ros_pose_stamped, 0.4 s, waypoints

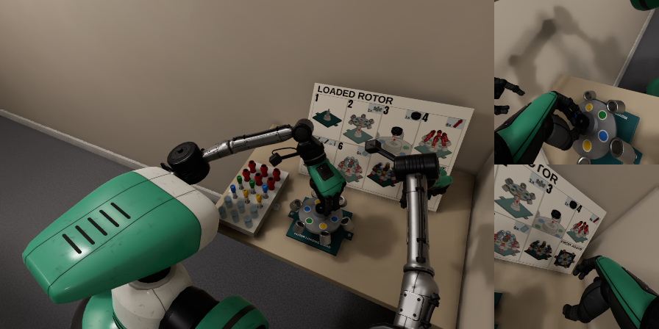R 650 -355 144, 0 0 -100, 98 -19 0, 59, tips 15 10 124, 24 83 126, 6 84 125, -10 40 66, -21 39 59. L 554 -167 65, 0 -1 -100, 35 94 -1, 9, tips 6 -38 121, 23 -70 127, 6 -56 124, -10 -43 56, -22 -42 51. Base. Camera 85 -391 806, 47 49 -73, 62 -78 -12
right_pose: {position: {x: 0.6503, y: -0.3545, z: 0.1441}, orientation: {x: 0.773, y: 0.634, z: -0.003, w: 0.001}}
right_gripper: {position: 0.0586}
right_thumb: {thumb_x: 0.0153, thumb_y: 0.0099, thumb_z: 0.1245}
right_index: {index_x: 0.0240, index_y: 0.0834, index_z: 0.1257}
right_middle: {middle_x: 0.0061, middle_y: 0.0835, middle_z: 0.1254}
right_ring: {ring_x: -0.0097, ring_y: 0.0400, ring_z: 0.0659}
right_little: {little_x: -0.0215, little_y: 0.0390, little_z: 0.0594}
left_pose: {position: {x: 0.5544, y: -0.1672, z: 0.0648}, orientation: {x: 0.179, y: 0.984, z: -0.006, w: 0.003}}
left_gripper: {position: 0.0095}
left_thumb: {thumb_x: 0.0056, thumb_y: -0.0381, thumb_z: 0.1211}
left_index: {index_x: 0.0234, index_y: -0.0695, index_z: 0.1267}
left_middle: {middle_x: 0.0056, middle_y: -0.0555, middle_z: 0.1236}
left_ring: {ring_x: -0.0100, ring_y: -0.0428, ring_z: 0.0558}
left_little: {little_x: -0.0220, little_y: -0.0422, little_z: 0.0505}
base: {forward: 0.0000, left: 0.0000, turn_left: 0.000}

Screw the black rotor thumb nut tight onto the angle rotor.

right_pose: {position: {x: 0.6474, y: -0.3530, z: 0.1469}, orientation: {x: 0.773, y: 0.634, z: -0.003, w: 0.002}}
right_gripper: {position: 0.0596}
right_thumb: {thumb_x: 0.0154, thumb_y: 0.0109, thumb_z: 0.1244}
right_index: {index_x: 0.0240, index_y: 0.0832, index_z: 0.1257}
right_middle: {middle_x: 0.0061, middle_y: 0.0834, middle_z: 0.1257}
right_ring: {ring_x: -0.0097, ring_y: 0.0400, ring_z: 0.0660}
right_little: {little_x: -0.0213, little_y: 0.0390, little_z: 0.0594}
left_pose: {position: {x: 0.5473, y: -0.1526, z: 0.0911}, orientation: {x: 0.139, y: 0.990, z: -0.003, w: 0.003}}
left_gripper: {position: 0.0265}
left_thumb: {thumb_x: 0.0101, thumb_y: -0.0262, thumb_z: 0.1233}
left_index: {index_x: 0.0237, index_y: -0.0766, index_z: 0.1257}
left_middle: {middle_x: 0.0064, middle_y: -0.0685, middle_z: 0.1239}
left_ring: {ring_x: -0.0100, ring_y: -0.0418, ring_z: 0.0598}
left_little: {little_x: -0.0220, little_y: -0.0402, little_z: 0.0535}
base: {forward: 0.0007, left: -0.0003, turn_left: 0.000}
